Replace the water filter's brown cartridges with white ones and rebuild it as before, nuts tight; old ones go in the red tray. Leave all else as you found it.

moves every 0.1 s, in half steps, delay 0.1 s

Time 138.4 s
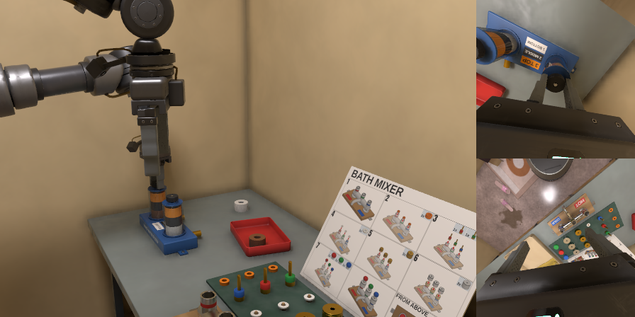C516 R471556428500600500497500600110e419467385 L438625605500600500432500573032e437532549

L500500500502388500500
L500500500502386500500
L500500500500386500500e488466510
L500500500500386500500
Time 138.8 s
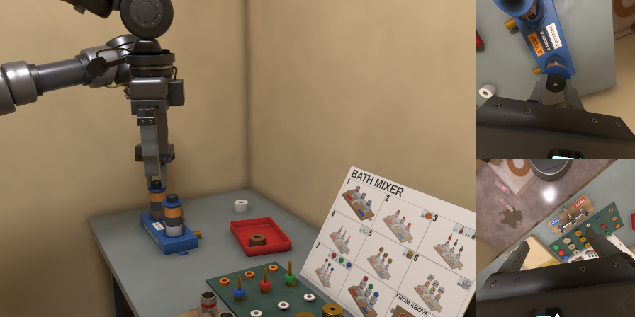C516 R471555428500600500497500600110e419467385 L438625605500600500400500505032e435526551

L500500500500386500500
L500500500500386500500e481464514
L500500500500386500500
L500500500500386500500
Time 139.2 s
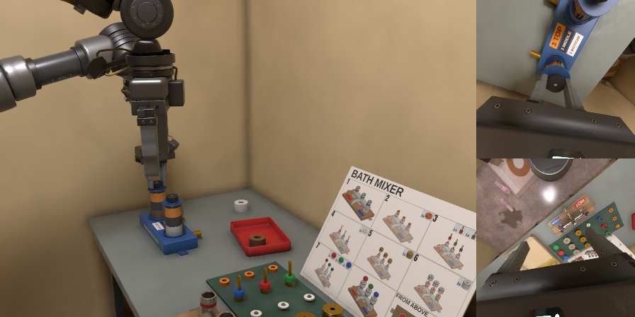C516 R471556428500600500497500600110e419467385 L438625605500600500426500432032e432519554

L500500500500388500500
L500500500500386500500
L500500500500386500500e485482511
L500500500502386500500e495494505
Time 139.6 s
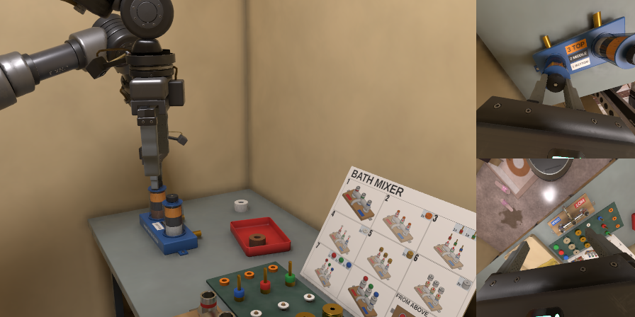C516 R471555428500600500497500600110e419467385 L438625605499600500496500400032e428514557

L500500500502386500500e498496502
L500500500502386500500e500498498
L500500500502386498500e503500497
L500500500502386500500e505502495
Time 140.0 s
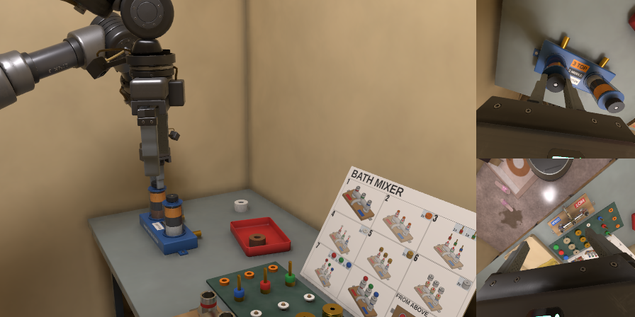C516 R471556428500600500497500600110e419467385 L438625605500600499569500427032e426513558

L500500500502386500500e502502498
L500500500500386500500e500500498
L500500500500386500500e500500498
L500500500500386500500e503502497
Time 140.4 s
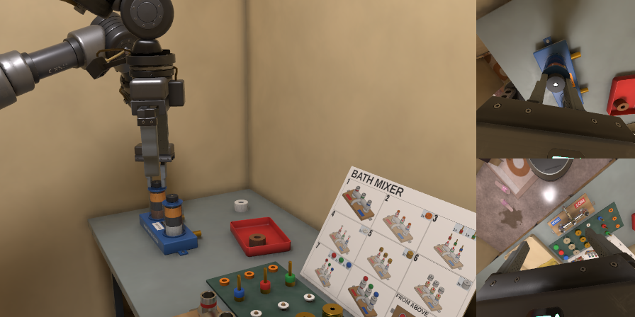C516 R471556428500600500497500600110e419467386 L438625605500600500600500498032e427513558

L500500500500386500500
L500500500500386500500e498496502
L500500500500386500500e503500497
L500500500500386500500e503502497
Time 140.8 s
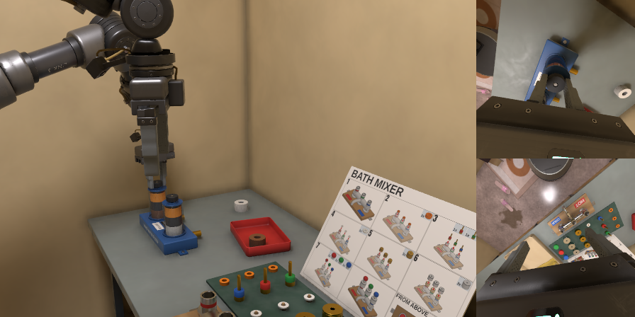C516 R471555428500600500497500600110e418467386 L438625605500600500572500570032e426512558

L500500500500386500500e498498502
L500500500500408500500
L500500500500450500500
hold
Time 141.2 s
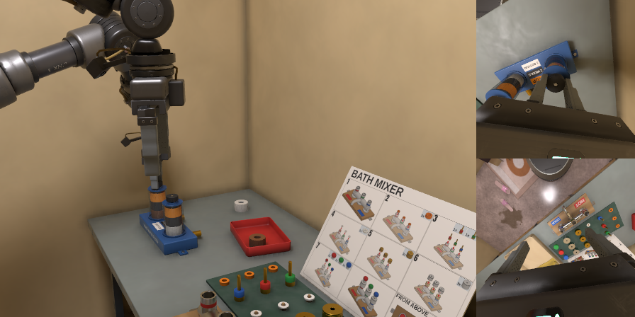C516 R471555428500600500497500600110e419467385 L438625605500600500511500599032e426512558

hold
hold
L500500500500548500510
L500500500500594500500
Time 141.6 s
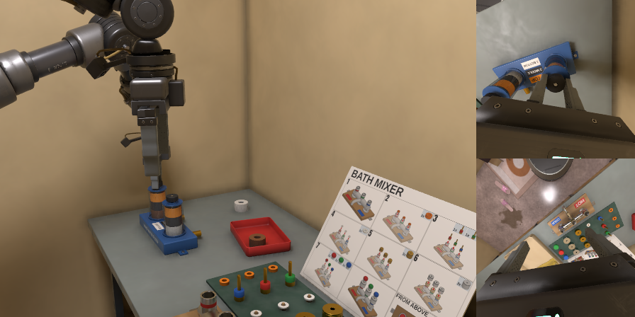C516 R471556428500600500497500600110e419467385 L438625605500600500510500599032e426512559

L500500500500618500500
L500500500500620500500
L500498500500620500500
L500498500500618500500
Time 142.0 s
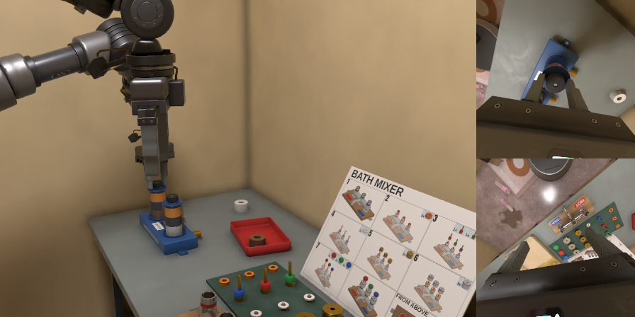C516 R471556428500600500497500600110e419467386 L438625605500600500579500561042e430517555

L498500500500620500500
L498500500500620500500
L500500498500620500500
L500500498500620500500
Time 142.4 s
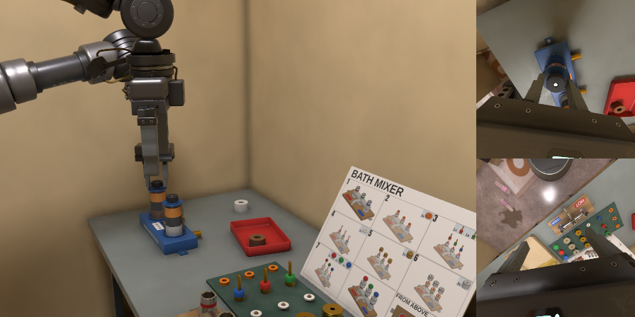C516 R471555428500600500497500600110e419467386 L437625605500600500598500483042e434523552

L500500500500620500500
L500500500500618500500
L500500500500620500500
L500500500500620500500e502514498
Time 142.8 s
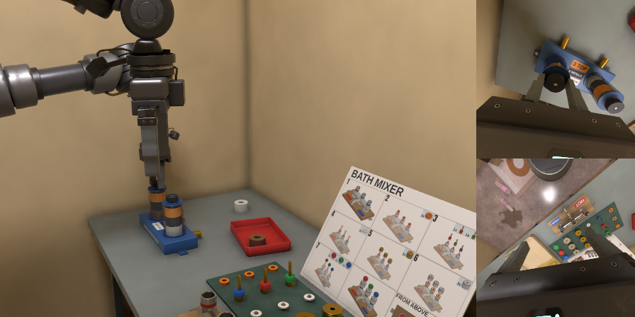C516 R471556428500600500497500600110e419467386 L438625605500600500553501415042e437530549

L498500500498620500500e500502502
L500500500498620500500e497498505
L498500500500620500500e500500500
L500498500500620500500e500502500
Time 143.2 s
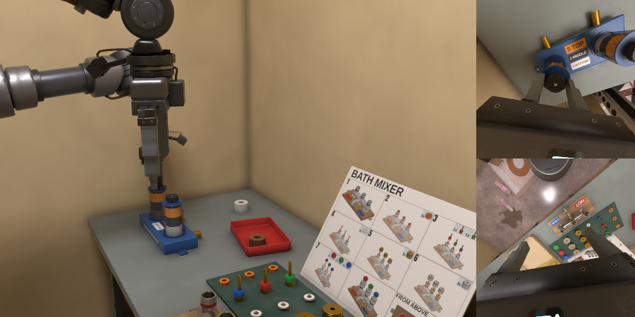C516 R471556428500600500497500600110e419467385 L438625605500600500473500404042e437533549

L500498500500620500500e500500500
L500500500500620500500e500492498
L500500498500620500500e500500500
L498500500500606500484e500492498
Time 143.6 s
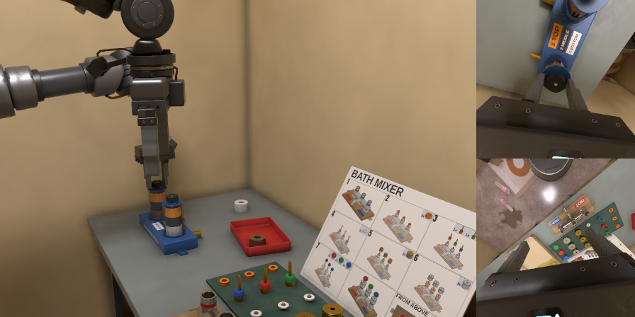C516 R471556428500600500497500600110e419467385 L438625605500600500411500455042e437532549

L498500500500528500500
L500498500500440500500
L500498500500392500500e490466510
L500498500500380500500
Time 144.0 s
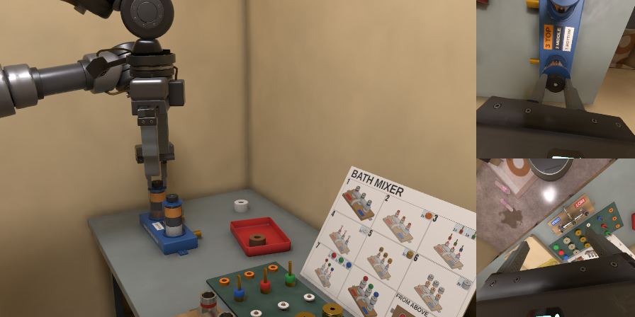C516 R471556428500600500497500600110e418468385 L438625605500600500409500458033e437530549

L500498500500380500493
L500498500500378500500e483462515
L500498500500380500500
L500498500500380500500
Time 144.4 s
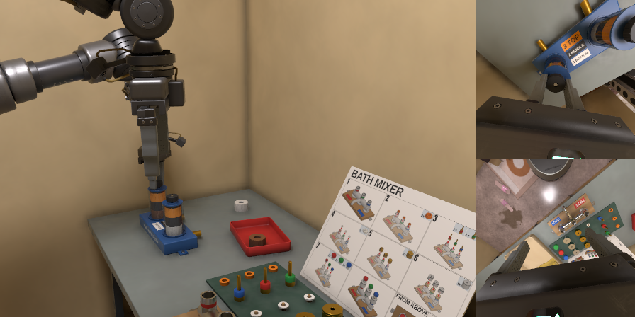C516 R471556428500600500497500600110e419467385 L438625605500600500470500404033e434523552

L500498500500380500500
L500498500500380500500
L500498500500380498500e475466521
L500498500500380498500
